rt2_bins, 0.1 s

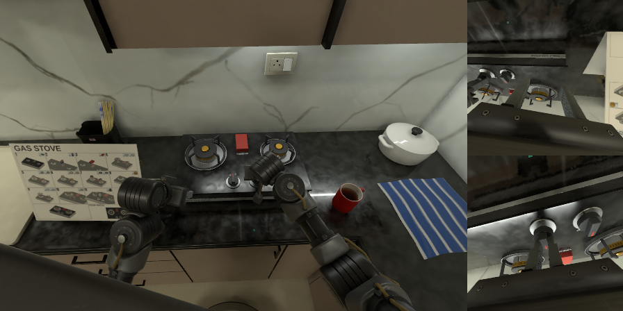R 590 46 127, 48 14 -86, -27 96 0, 13. L 421 269 192, 55 0 -83, 0 100 0, 60. Base. Camera 125 19 772, 63 16 -76, 25 -97 0

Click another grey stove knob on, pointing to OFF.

0 128 128 126 128 128 128 239 128 128 128 128 128 128 116 128 128 128
